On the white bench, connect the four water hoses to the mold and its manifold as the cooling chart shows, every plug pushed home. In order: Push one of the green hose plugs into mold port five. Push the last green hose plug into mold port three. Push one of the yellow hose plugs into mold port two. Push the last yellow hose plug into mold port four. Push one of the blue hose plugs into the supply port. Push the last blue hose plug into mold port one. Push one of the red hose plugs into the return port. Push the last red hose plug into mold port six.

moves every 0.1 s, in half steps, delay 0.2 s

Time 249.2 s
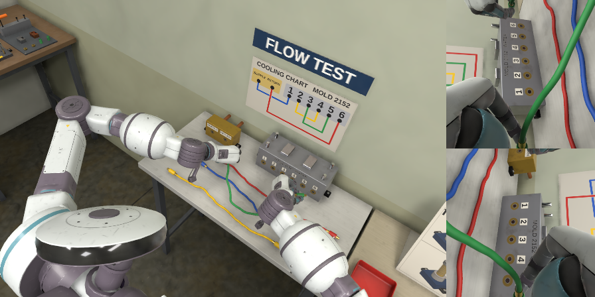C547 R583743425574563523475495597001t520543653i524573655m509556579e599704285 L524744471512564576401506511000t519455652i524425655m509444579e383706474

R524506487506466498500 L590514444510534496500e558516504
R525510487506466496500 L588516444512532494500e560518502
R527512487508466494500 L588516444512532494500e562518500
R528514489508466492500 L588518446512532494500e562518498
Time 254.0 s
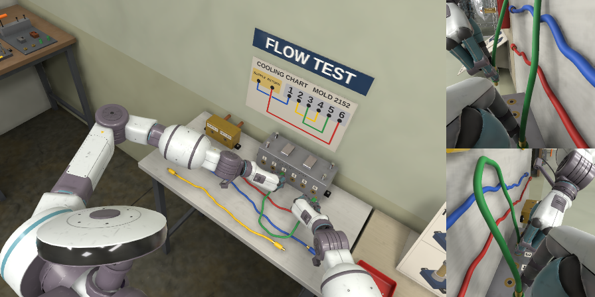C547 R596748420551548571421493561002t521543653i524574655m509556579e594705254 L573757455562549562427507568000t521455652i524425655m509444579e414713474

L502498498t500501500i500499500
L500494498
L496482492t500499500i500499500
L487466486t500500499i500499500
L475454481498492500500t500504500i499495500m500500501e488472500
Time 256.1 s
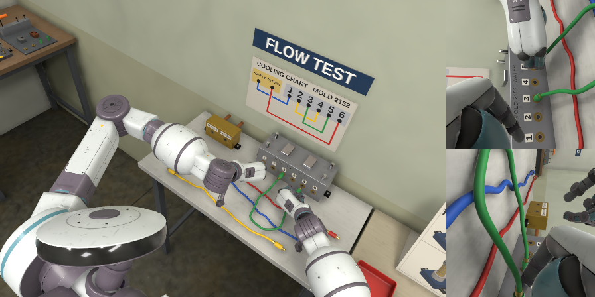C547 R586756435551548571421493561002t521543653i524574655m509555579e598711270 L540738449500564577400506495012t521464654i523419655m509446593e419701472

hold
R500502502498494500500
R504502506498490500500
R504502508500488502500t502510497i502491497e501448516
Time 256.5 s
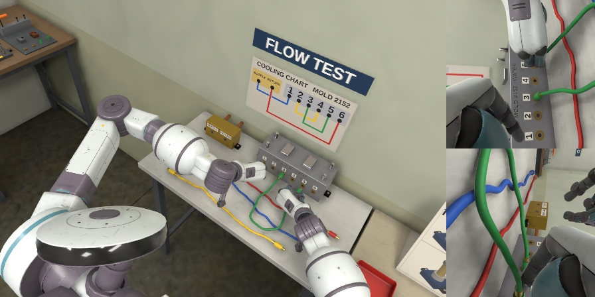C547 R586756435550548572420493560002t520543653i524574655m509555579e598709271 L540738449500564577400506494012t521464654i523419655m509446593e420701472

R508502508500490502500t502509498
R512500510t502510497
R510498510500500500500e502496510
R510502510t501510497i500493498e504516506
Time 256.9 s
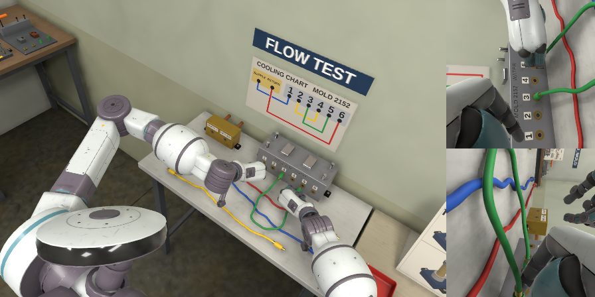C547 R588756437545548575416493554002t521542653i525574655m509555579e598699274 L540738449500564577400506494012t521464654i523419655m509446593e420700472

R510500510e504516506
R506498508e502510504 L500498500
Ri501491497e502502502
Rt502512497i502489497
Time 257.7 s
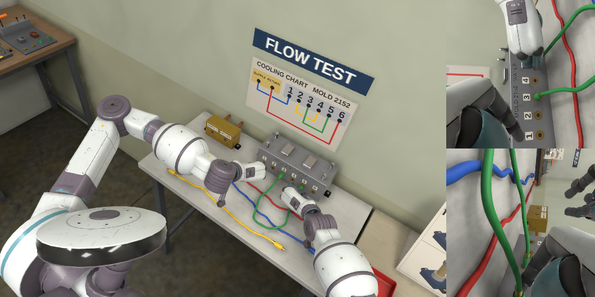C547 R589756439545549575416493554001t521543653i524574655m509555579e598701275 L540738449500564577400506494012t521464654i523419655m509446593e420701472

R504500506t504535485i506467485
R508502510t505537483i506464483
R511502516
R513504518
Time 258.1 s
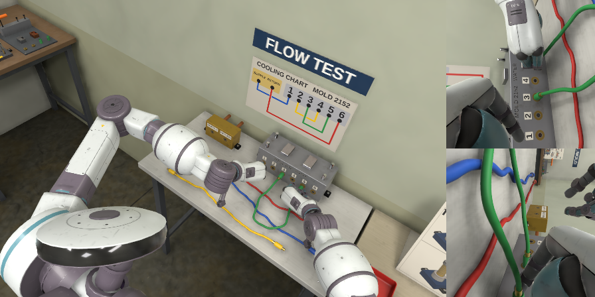C547 R590756439545549575416493554000t521544653i524573655m509555579e598702276 L540738449500564577400506494012t521464654i523419655m509446593e420701472

R515502517
R517504521t505535484i507463482
R517506523
R515504519
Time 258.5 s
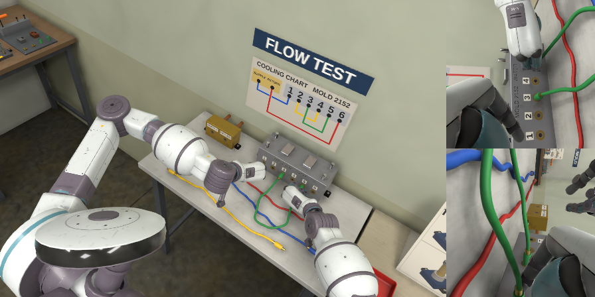C547 R591756441544549575416493554000t521545652i524573655m509555579e598705277 L540737449500564577400506494012t521464654i523419655m509446593e420701472

hold
hold
R509506514
R504504508
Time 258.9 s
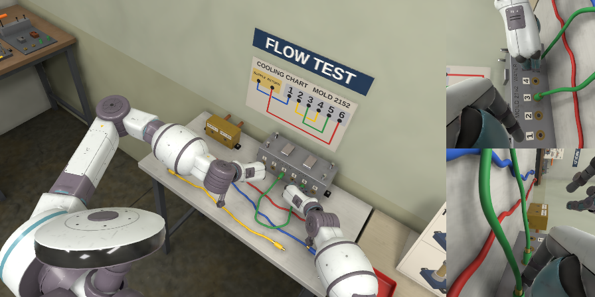C547 R591756441544549575416493554000t522545652i524573655m509555579e599706277 L540737449500564577400506494012t521464654i523419655m509446593e420701472

R500504502
R496502498
Re500484500
hold
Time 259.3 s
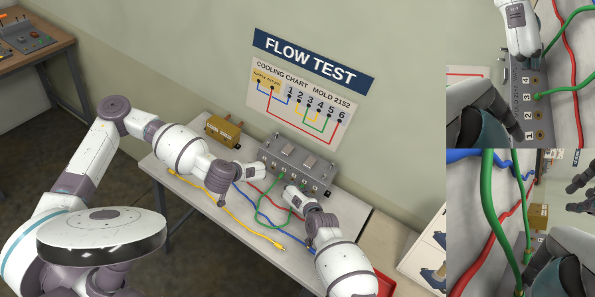C547 R591756441545549575416493554000t521545652i524573655m509555579e598704277 L540738449500564577400506494012t521464654i523419655m509446593e420701472

hold
hold
Rt504527489i505471488 L490502500500496500500
Rt501510497i501490497 L476504503498492500500
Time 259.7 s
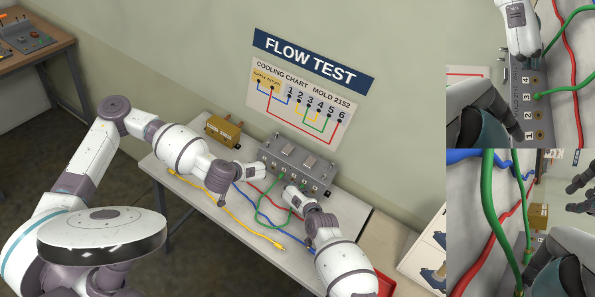C547 R591756441545549575416493554000t521545652i524573655m509555579e598703277 L540738449500564577400506494012t521464654i523419655m509446593e420701472

R500500500t500499500i499500500 L462504506498490500500e480494503
R498496500i499500500 L452506506498486500500
R494482494i500501500 L440508506498482500500
R490468488t500500499 L434512509498480502500
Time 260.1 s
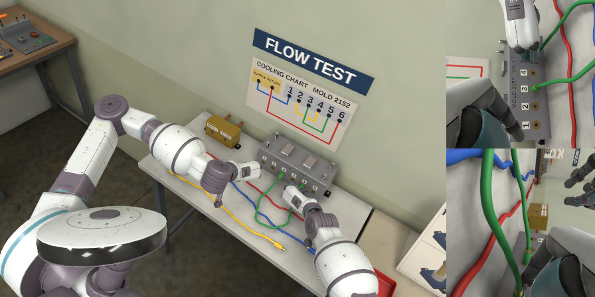C547 R591756441545549575416493554003t520542653i524575655m509555579e598702277 L532739450494565576401506487012t521464654i523419655m509446593e416700472

R485468483500504500500t500498499i499503499e495478482 L446506506498482502500
R483474481498506502500t500493500i499506499m500500502e495486484 L460504504498486500500
R485478481498508502500i499505500m500499509 L468504503500488500500
R489482482498510502500t501495501m500500507 L470506503500490502500e490494500
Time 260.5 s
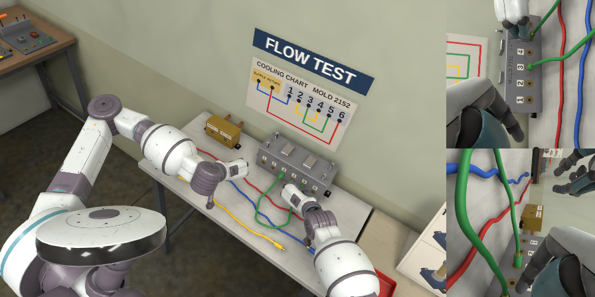C547 R588750437546549574418493556006t521540652i524577654m509555579e597699273 L520740452485566573403506475012t521464654i523419655m509446593e411702473

R485484481498514502500m500500504 L466506505500488502500
R479490473498522504500m500498505 L452508508500484502500
R477494467498528504500m500498505 L440512508500482502500
R477492465496532504500 L434512509500480502500e472506503
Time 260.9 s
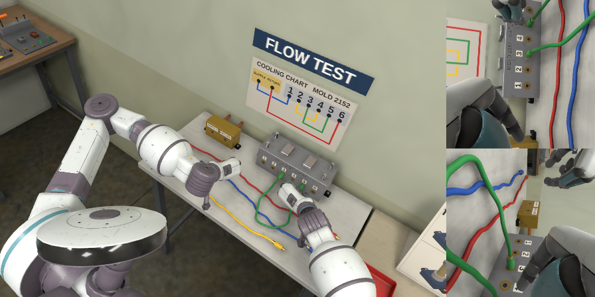C547 R585747432553551567425492566012t521535653i523581655m509554586e597707268 L512742453478566572406505466012t521464654i523419655m509446593e407702474

R475492463496536506500m500501503 L432516511502478504500e476482499
R473494463496538506500 L430518511504476506500e476452497
R472494461496536506500m500501502 L430518511506476506500
R472496461496536506500 L430520511508478506500e484442491
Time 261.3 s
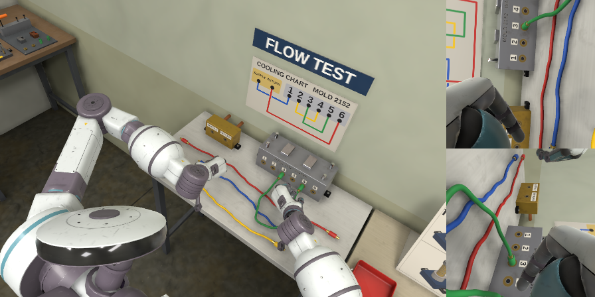C547 R580745424567555550445491583012t521535653i523581655m509554592e597711267 L496745455466565568413504452012t521464654i523419655m509446593e401698474

R473500463496538504500 L432526513508478508500e490426488
R473498463496538504500 L434522513510478508500e503428482
R473500463494538504500e508488552 L440526512512480510500e515428481
R473504463494538502500e506486560 L450524510512484510500e523426479
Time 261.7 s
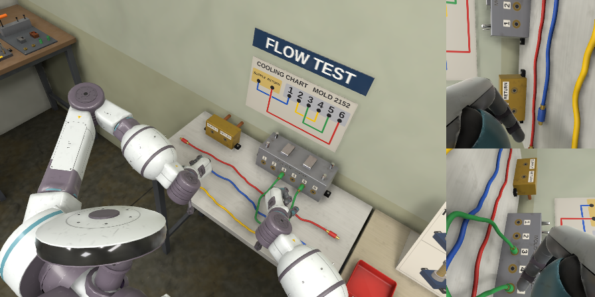C547 R576745415574558532467491594012t521535653i523581655m509554593e598712270 L482749457454559566420505440012t521464654i523419655m509446593e398689472

R473506463494538500500 L462520510510486508500e529434479
R475508463494538498500 L472514507506490506500e525452481
R475512465494538496500e503484580 L482508505504494504500e519468485
R475514465494538494500e499484586 L490504502502496502500e510486494
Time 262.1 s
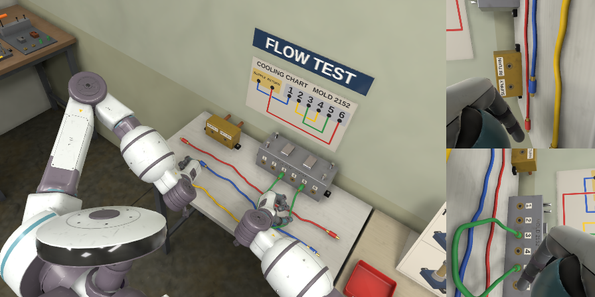C547 R570745404580560507497493600012t521535653i523581655m509554593e599710285 L471754460443550565427506432012t521464654i523419655m509446593e403673467

R477516467494538494500e497492586 Le504496498
R483514475494530494500
R487514482496520494500
R489512486496514496500
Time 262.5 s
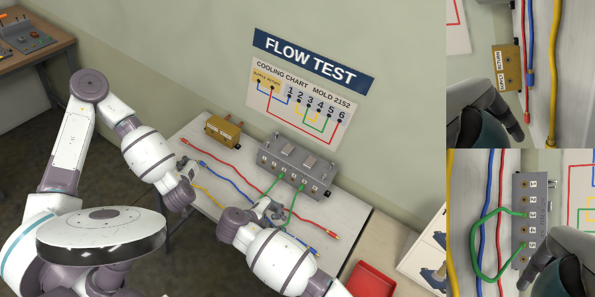C547 R566748397581557485522494597012t521535653i523581655m509554593e599709300 L470754460441548565429506430012t521464654i523419655m509446593e404671467

R490512490496514496500e496474540
R490512490496514496500e488424547
R488512490496514496500e478384553 Le502500498
R487512486496516496500e466370557 L498502500
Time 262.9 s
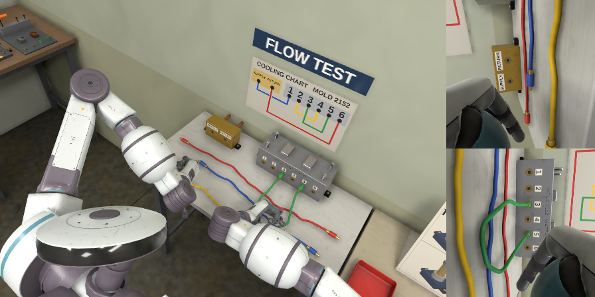C547 R564750393580554476532494595012t521535653i523581655m509554593e598702308 L470754460441548565428506430012t521464654i523419655m509446593e404671467

R489508484498518494500e459374564
R491514480498518496500e456402560
R491510486498516496500e462422552
R494508490498512498500e470450539
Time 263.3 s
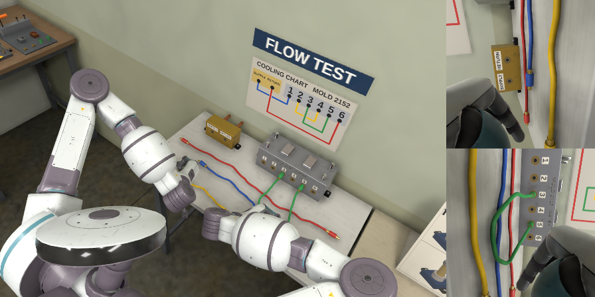C547 R562752389580550466543493590012t521535653i523581655m509554593e590677321 L470754460441548565429506430012t521464654i523419655m509446593e404670467

Re483474519
hold
R500500498
hold
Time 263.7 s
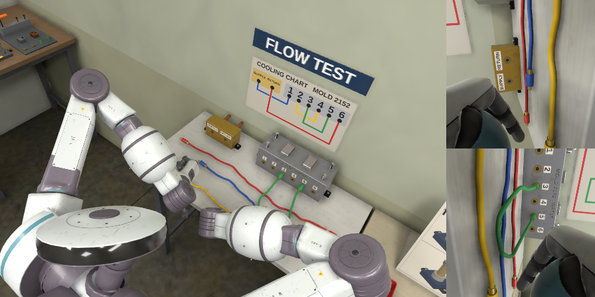C547 R561753388578548461548493588012t521535653i523581655m509554593e585670326 L470754460441548565429506430012t521464654i523419655m509446593e404671467

R502506500500502500500 L498506502500498500500
R508522498500506500500e499506514 L496522504500494500500e516504499
R512536496498508500500e497508520 L494536504500494500500e526506499
R510538498498506500500e497514522 L496540502500496500500e524512501
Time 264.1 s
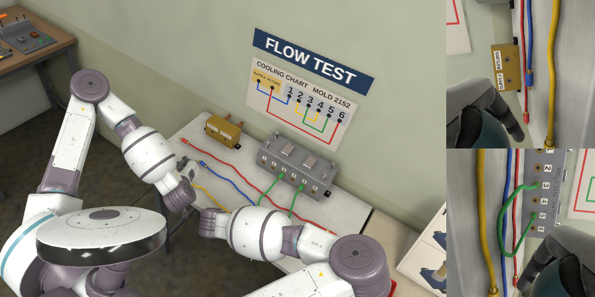C547 R561754388578549460549493587012t521535653i523581655m509554593e586670326 L469755460441549564429506429012t521464654i523419655m509446593e404671467

R504534500500504500500e499516520 L500536502500496500500e522516503
R500528500e503518514 L500528500
R500518500e502512508 L500518500
R500510498e500504504
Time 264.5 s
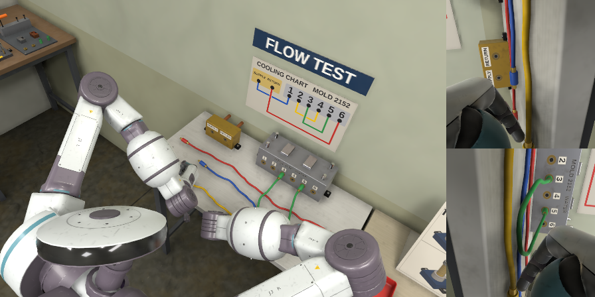C547 R563763387576548457552494585012t521535653i523581655m509554593e585674331 L469764461438548562432506427012t521464654i523419655m509446593e410674467

L498502500
R500502500 Lt502501500
Rt502499501 Lt503501500
R500502500t502501501i500497500 L500502500t502497500i500502500
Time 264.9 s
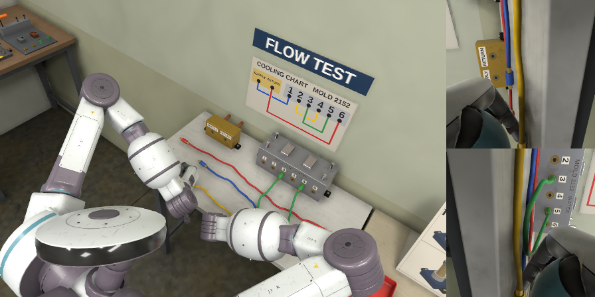C547 R563764387576548457552494585011t520536653i523581655m509554593e585674332 L469765460438548562432506427011t520464653i523419655m509446593e411675467

R498504500t502503501i501495500 L502504500t502495500i500505500
R498506500t502505500i501495500 L502506500
Rt502505500i501494500 Lt502494500i500505500
R502506500t502506500i501492500 Lt502495500i501507500
Rt502505500i501491499 Lt502495500
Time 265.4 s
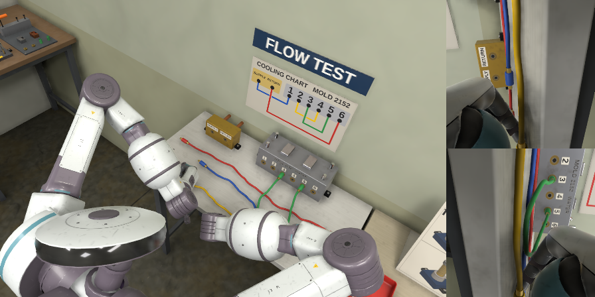C547 R562764387576548457552493585008t519538653i523579656m509554593e585674333 L469765460438548562432507427007t519461653i523421655m509446593e411675467

Rt502505500i502490499 Lt502494500i501509499
Rt502501500i502488499 L498506502t502499500i502511499
Rt502507498i502488497m500500499 Lt502494498i502512497m500500499
Rt503514495i503481493m500500497 Lt503486495i503518494m500500496
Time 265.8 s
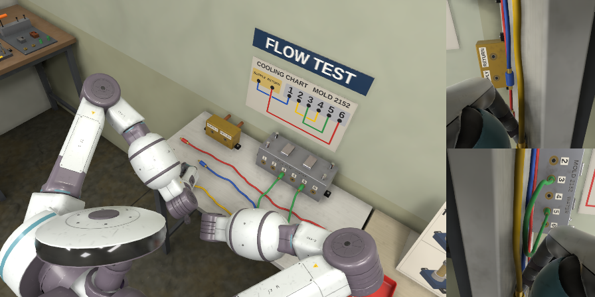C547 R562763387576548457552493585002t520542654i523576657m509554593e585675333 L469765460438548562432507427002t520457654i523423657m509446593e411675467

Rt504522492i505475490m500499496 Lt504478492i504524490
Rt503520493m500500496 Lt503480493m500500496
R502506498m500500496 L498504500i504525491m500500496
R500502498m500500496 L498496500498502502500m500500496
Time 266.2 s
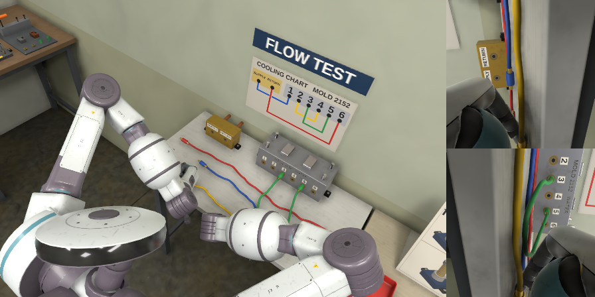C547 R563763387577548457552492585000t521545653i524575656m509553589e585674333 L469765460438548562432507427000t520455653i523424656m509446589e411675467

R500494500498498504500m500500496 L498484500498504502500m500500496
R500474500498494502500 L500460500498508500500t504482494i504521493m500500496e470466491
R500454500500490502500t502517494i501478492m500500496 L502440498498514498500t503487497i502514496m500500496e451450486
R500442504500482504500t502512497i499484495m500500496e500454442 L510438498496524496500t503490498i502511497m500500496
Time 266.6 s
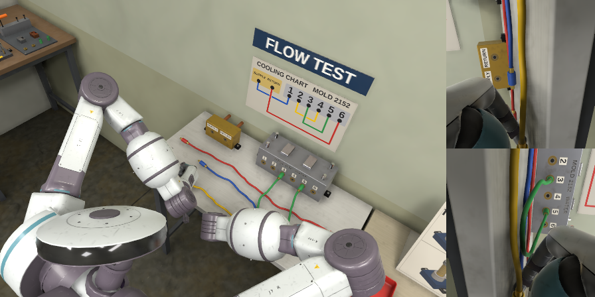C547 R563761387577548458551494586000t521544653i527573656m509554584e585672330 L469761461440548564429506429001t519457653i524426656m509445584e408671467

R504444510500474506500t502509498i500487496e511470420 L522450499492530494500t503488497i502514496m500500497e420482497
R511456518502470508500t503512497i502486496m500501497e528506405 L532464503488534492500t503485495i502516495m500499498e408524508
R517474525502470512500t503516495i503485495e536536400 L538476506488536492500t503482494i503517494m500499498e403554518
R521482527502470512500t503518494i503483494m500502498e534548401 L538480510488534492500t503480493i503519493e405568518
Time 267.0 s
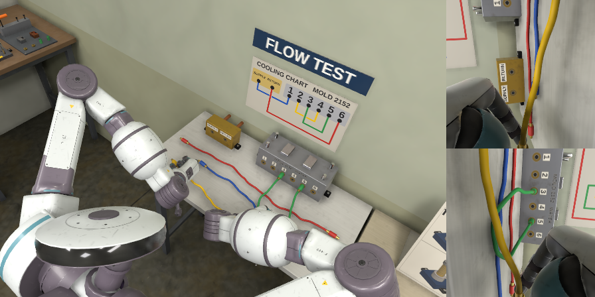C547 R564750390581551472535495593001t521542654i524573656m509554580e588667314 L474750460456554572416505445001t520457654i524426656m509445580e392668466

R521484523502470512500t502520493i503481493e530552399 L534482511488534492500t504479493i504521493e406574514
R519482517502468512500t503522493i503479492e526558395 L532482505490536492500t504478492i503522492e414568505
R517482513502468510500i503478492e522560393 L532482499492536492500
R516486507502468510500e514564397 L536488489492538492500t504479493
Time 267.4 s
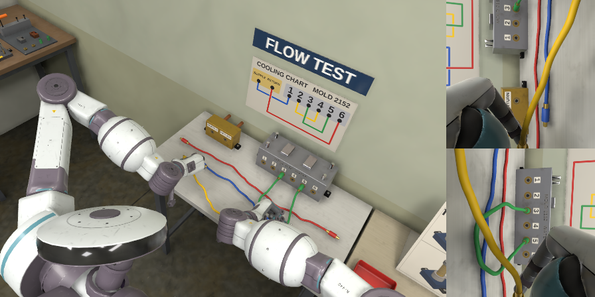C547 R567747396580558488517497598001t521543653i524572656m509556578e593675299 L482746462475561575407505465001t520457653i525426656m509444578e378678468

R514488503504468508500e508566402 L541490482494538492500
R512492502504466506500e502566404 L553494482498538492500
R508496502504466504500 L567498485500538492500
R510498508504466502500 L582504487502536492500
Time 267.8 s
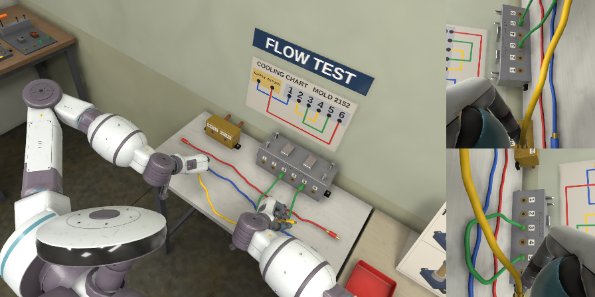C547 R570743398577564510491496599001t521543653i524572656m509556578e596691273 L493743459502565576401510494001t519457653i524426656m509444578e365684467

R515500517504466502500 L592508486504536492500e535514513
R519504523506468500500 L598510488506534492500e547512514
R521506527506468498500 L602512490508532492500e557518516
R523508533506466498500 L604514492508532492500e563518514
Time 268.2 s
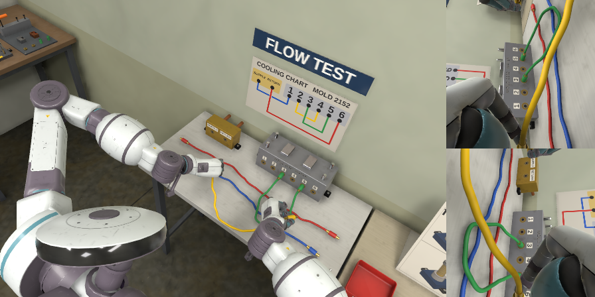C547 R572743403572563530467493594001t521543653i524572656m509556578e594697260 L513744456525562574403514520001t519457653i524426656m509444578e373687470

R530510539508466496500 L602516492510530492500e563520514
R532512543508468494500 L602516492510530492500e565524511
R534514545508468492500 L602516490510528492500e570528509
R534518547508468492500 L600520492510528492500e570534507
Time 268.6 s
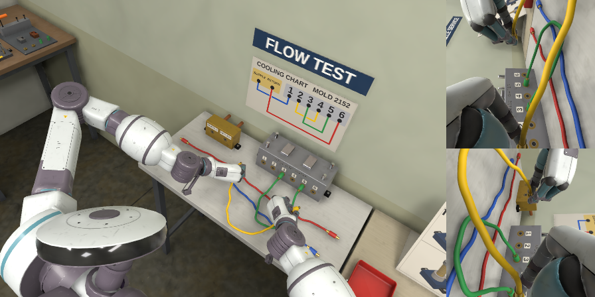C547 R578744412564559549445491583001t521543653i524572656m509556578e594700256 L536746453544555571411517542001t519457653i524426656m509444578e388690472

R534518549508470492500 L596524494510528494500
R530516545508472492500 L572536503506520494500
R526514539508476494500e505486524 L547544512504510496500
R519510529506482496500e503486522 L529538519
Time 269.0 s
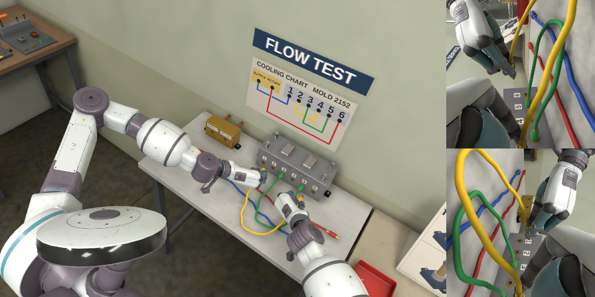C547 R584747423555552565428491568001t521543653i524572656m509556578e595698260 L556751452558549565420517558001t519457653i524426656m509444578e401697474

R513506518504488496500t502516495i503483494e503490514 L521522519500502498500
R506502508t501510497i502489497e502496506 L511510514t505481494i503519493
Rt501511497e500494506 L504500506t505487496i502513496
Lt504490497i501510497
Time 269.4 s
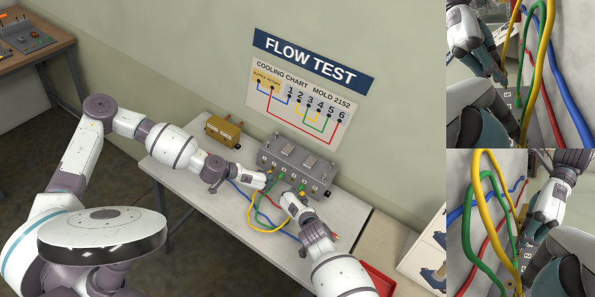C547 R587748428550548572421491561002t521542653i524572656m509556578e595696263 L561756456560548565422517559001t519457653i524426656m509444578e404702474

Lt504489497
hold
hold
L498502504500506500500t502486496i502512496
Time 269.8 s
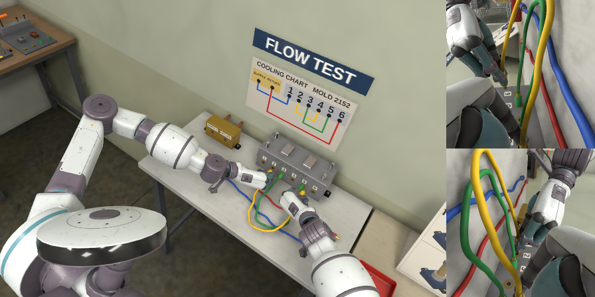C547 R587748428550548572421491561002t521542654i524573656m509556578e595696263 L561757456560548565422517560002t521458653i524426656m509444578e404703474

L496502508500510500500t502483495i502515495
L500502512500508500500t502481494i503517494
R500500500 L506500510t502483495i503515496
L508500510
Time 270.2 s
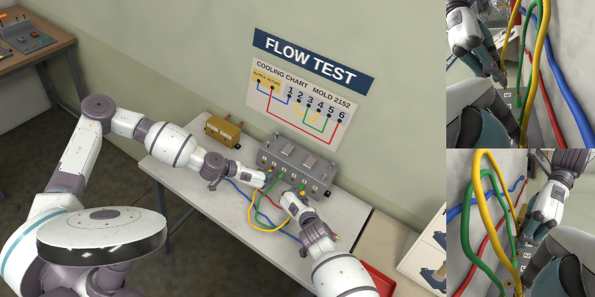C547 R587748427550548572421491561002t521542654i524573656m509556578e595696263 L561757458563548562425517563002t521457653i524426655m509444578e402703474

L508500510i502515495
L506500508
L502500504
Lt502481494i503519494
